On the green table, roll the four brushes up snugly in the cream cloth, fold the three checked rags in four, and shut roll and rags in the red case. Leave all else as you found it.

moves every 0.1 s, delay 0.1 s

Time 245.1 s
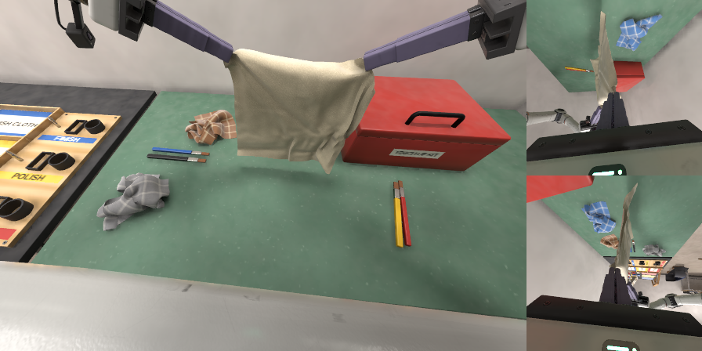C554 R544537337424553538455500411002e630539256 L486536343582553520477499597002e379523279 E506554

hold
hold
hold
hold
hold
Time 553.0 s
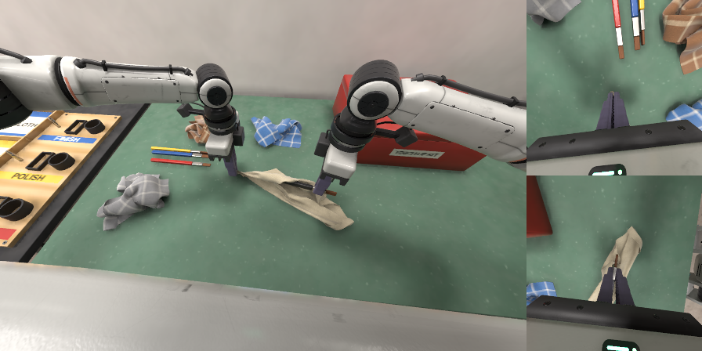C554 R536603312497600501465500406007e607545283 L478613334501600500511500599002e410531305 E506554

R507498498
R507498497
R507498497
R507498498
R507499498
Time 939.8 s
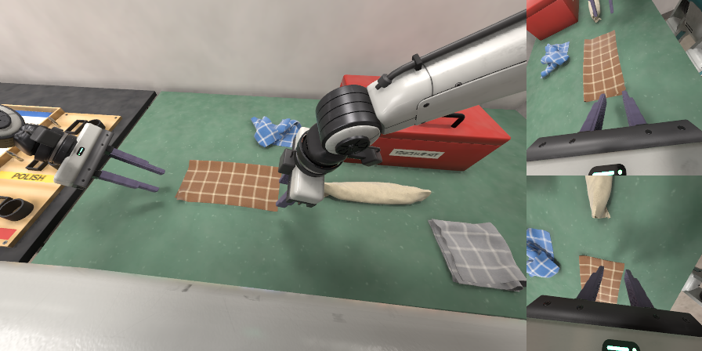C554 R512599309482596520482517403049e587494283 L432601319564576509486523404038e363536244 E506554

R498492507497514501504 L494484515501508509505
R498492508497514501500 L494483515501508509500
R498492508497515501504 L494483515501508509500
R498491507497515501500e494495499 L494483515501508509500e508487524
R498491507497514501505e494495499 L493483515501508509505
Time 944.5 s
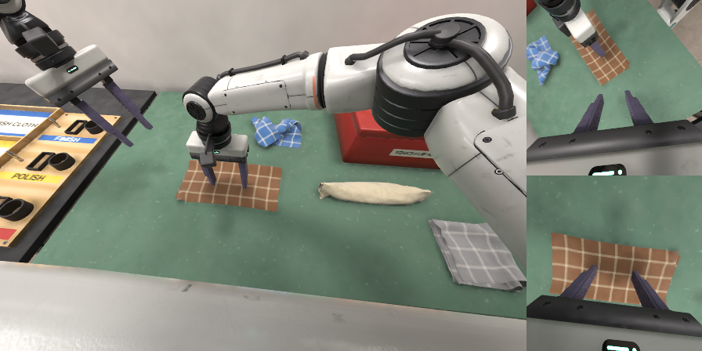C554 R475615325501600500401501512083e540524296 L423580338530595496448513416051e374523272 E506554

R500502500
R500502500
hold
R500501500500500500494
R500501500
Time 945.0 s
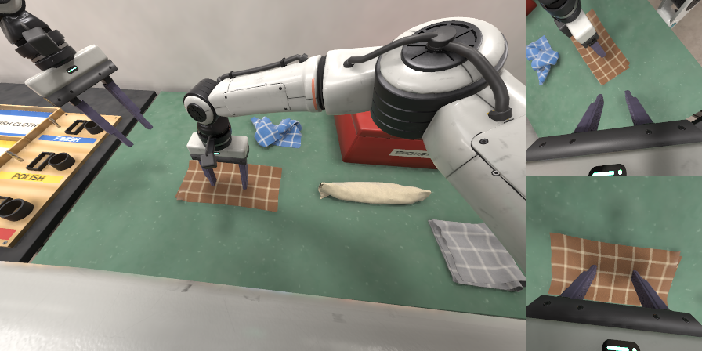C554 R476616325501600500401501512083e540525296 L423580338530595496448513416051e374523272 E506554

hold
hold
hold
R500501500
R500502500500500500495
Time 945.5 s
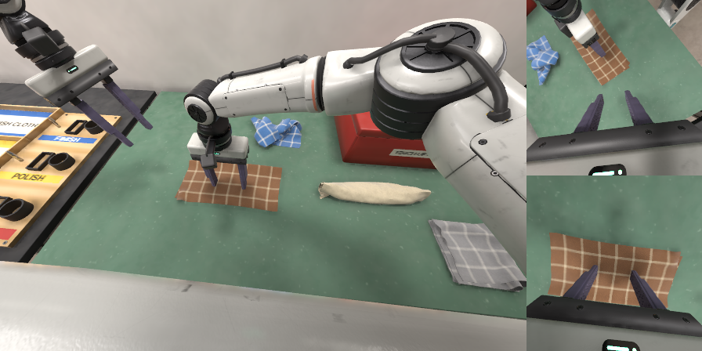C554 R476617325501600500401501512077e540525296 L423580338530595496448513416051e374523272 E506554

hold
R500501500500500500495
R500501500
R500502500500500500492
hold
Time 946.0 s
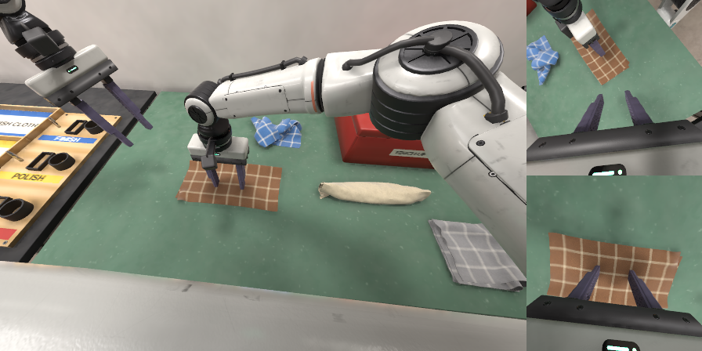C554 R475617325500600500401500512067e540526296 L423580338530595496448513416051e374523272 E506554

hold
R500503500
R500503500500500500497
R501502500500500500497
R501502500500500500493
hold
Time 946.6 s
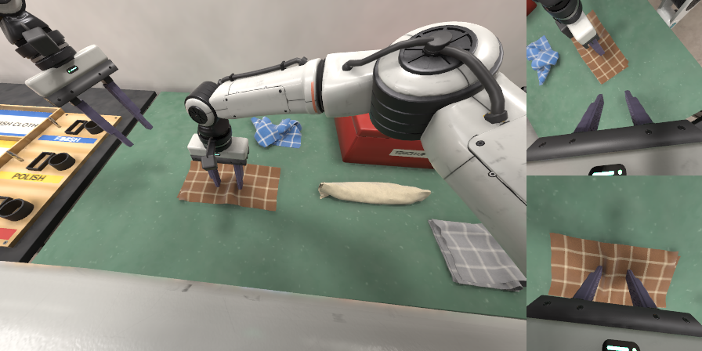C554 R475617325500600500401500512057e540526296 L423580338530595496448513416051e374523272 E506554

R500503500500500500496
L500500500
R500502499500500500494
hold
R500503500500500500495
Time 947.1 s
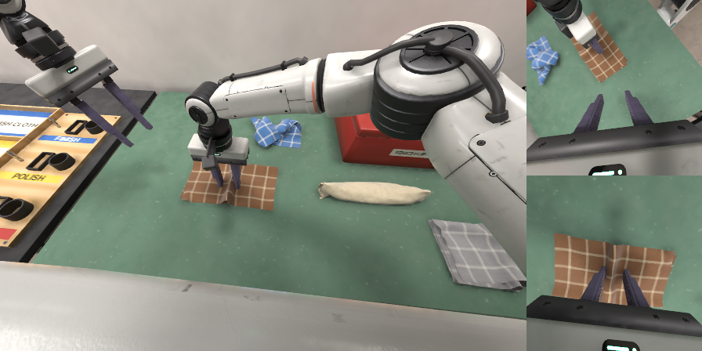C554 R475617325500600500401500512041e540526296 L423580338530595496448513416051e373523272 E506554

hold
R500502500500500500495
hold
R501503499500500500494
hold
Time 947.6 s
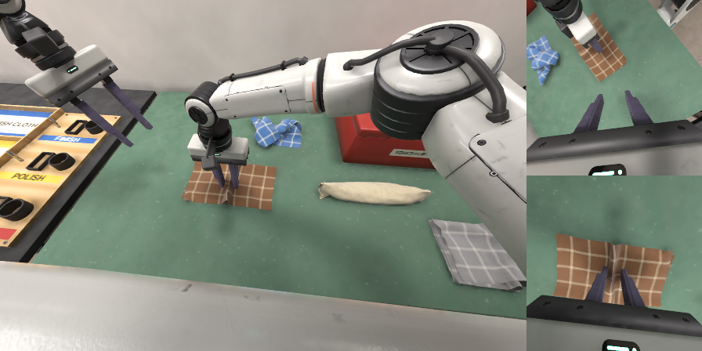C554 R475617325500600501401500512031e540525296 L423580338530595496448513416051e374523272 E506554

R500503500499500500495
hold
R500503499500500500495
hold
R500503499500500500494
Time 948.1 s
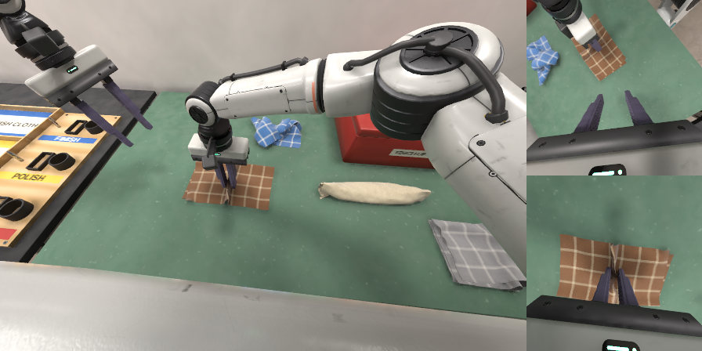C554 R475617325500600500401500512017e541526296 L423580338530595496448513416051e373523272 E506554

hold
R500503500500500500495
R500503500500500500495
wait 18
R500504500
hold
R500503500
hold
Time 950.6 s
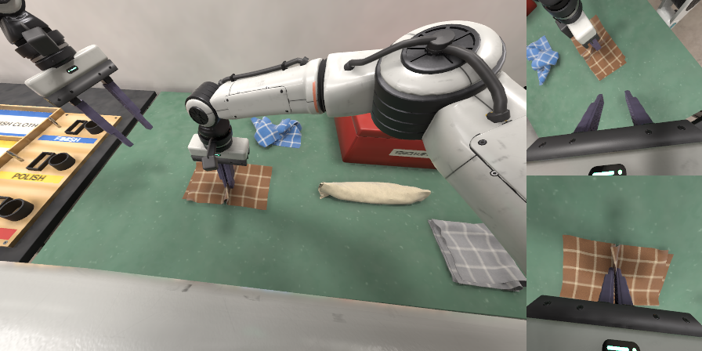C554 R475617325500600501401500512004e541526296 L423580338530595496448513416051e373523272 E506554

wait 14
R500504500
hold
R500503500
hold
hold
hold
hold
hold
hold
hold
hold
hold
hold
hold
R500497500
R500494500
R500492500499501499500
R500490499
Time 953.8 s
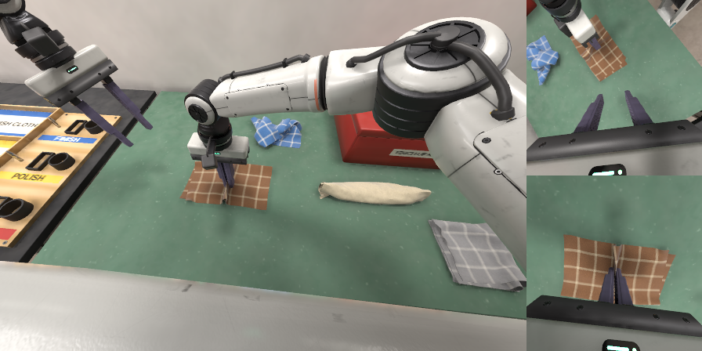C554 R475616325500600501401500512004e541525296 L423580338530595496448513416051e374523271 E506554

R500489499
R501489500
R500488500
R500486499
R501486498
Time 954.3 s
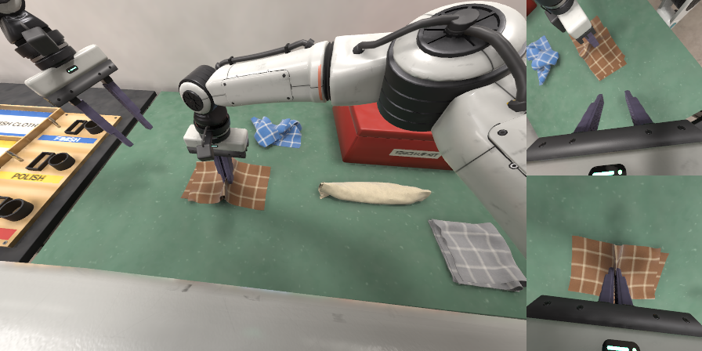C554 R475610325500600500401501513004e541522296 L423580338530595496448513416051e373523271 E506554

R501486498
R501486498
R501486498
R500486498e501490498
R500487498e501491498
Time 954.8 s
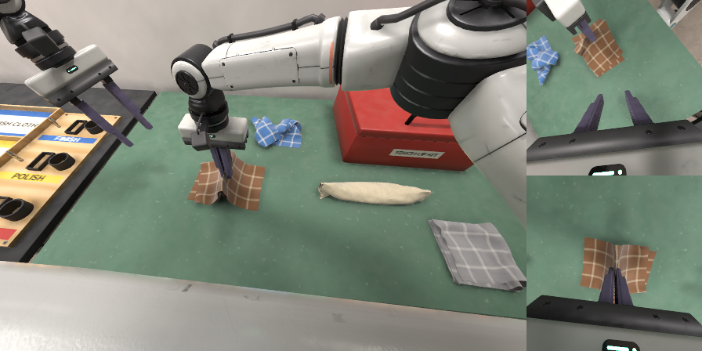C554 R476602324501600500401501513004e543518296 L423580338530595496448513416051e374523271 E506554

R501493499e501495499
Re500497499
R500500500
hold
hold
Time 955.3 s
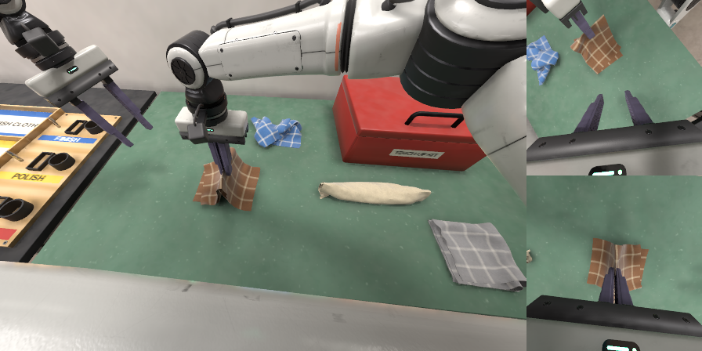C554 R476599323501600500401501513004e543515295 L423580338530595496448513416051e374523271 E506554

hold
R501490499
R503479497
R504475497
R503476497500500501500
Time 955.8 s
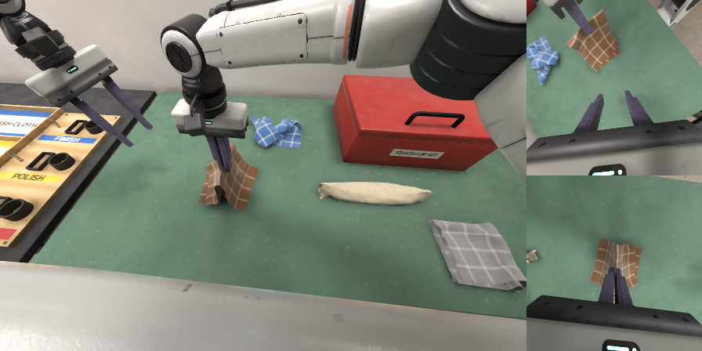C554 R477593323501600500401501512004e544512294 L423580338530595496448513416051e374523271 E506554

R503476497
R504477496
R508483491500499502500
R512489485500499504500e525486498
R514492483500500504500
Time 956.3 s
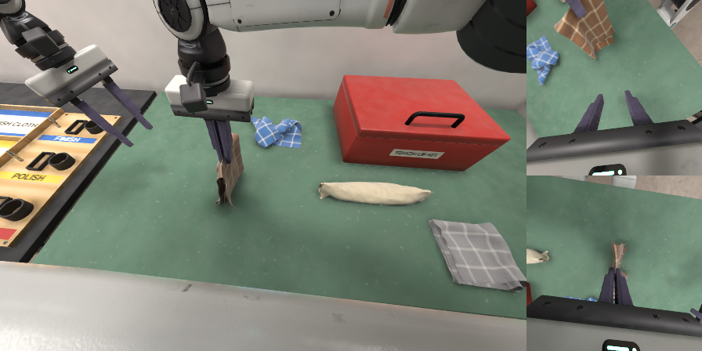C554 R480582319497600500401497512004e550506293 L423580338531595496448513416051e374523271 E506554

R514492482500500504500
R513492482500500505500
R514492483500500505500
R514492483500499504500
R514493483500499504500
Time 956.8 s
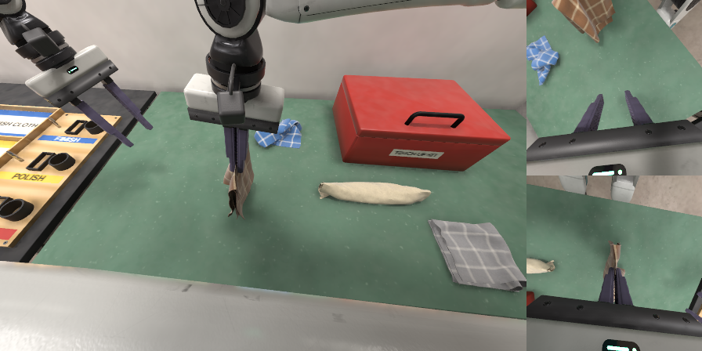C554 R488577310489599502401488511004e566500291 L423580338531595496448513416051e373523271 E506554

R515496484500500505500
R517500486500500505500
R518502487500500505500e529500491
R517502487500500505500
R518502487500500505500
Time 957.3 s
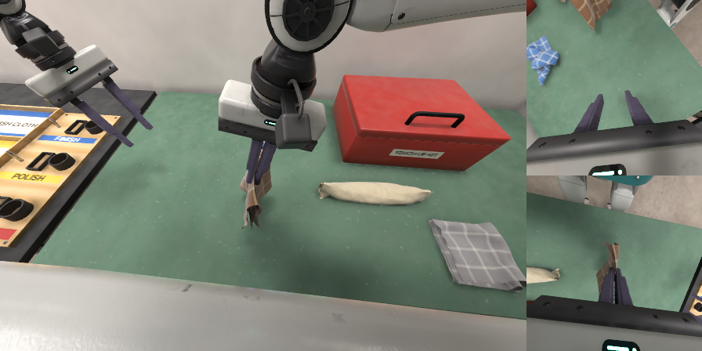C554 R497576301479598503403479511004e582499287 L423580338531595496448513416051e373523271 E506554

R518502487500500505500
R518502487500500505500
R517501487500500505500
R518501487500500505500
R517502488500500505500
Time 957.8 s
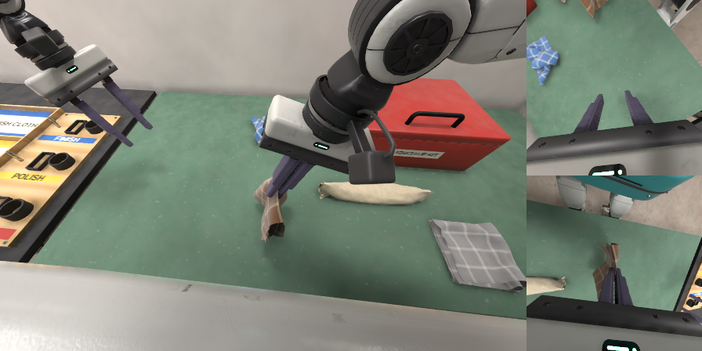C554 R506577294469595504406469511004e599502281 L423580338531595496448513416051e374523271 E506554

R510502492
hold
R500500500
R500500500500500500500
hold
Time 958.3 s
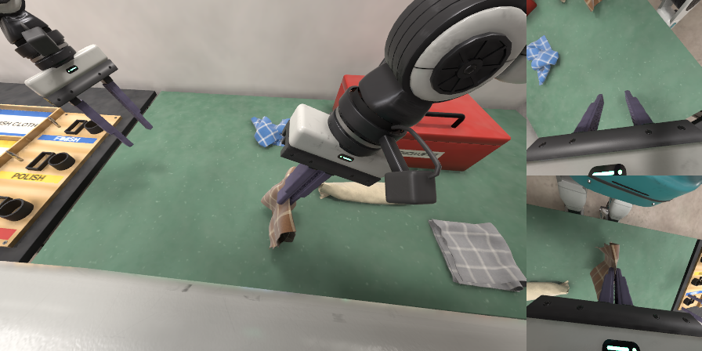C554 R510577292466594504407466511004e607505277 L423580338531595496448513416051e374523271 E506554

hold
hold
hold
hold
hold
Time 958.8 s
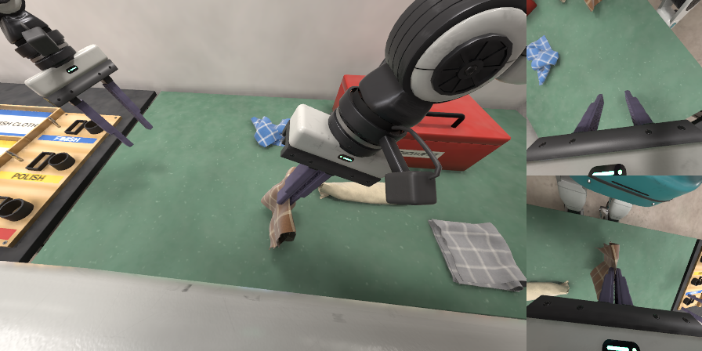C554 R510577292466594504407466511004e607505277 L423580338530595496448513416051e374523271 E506554

hold
hold
hold
hold
hold
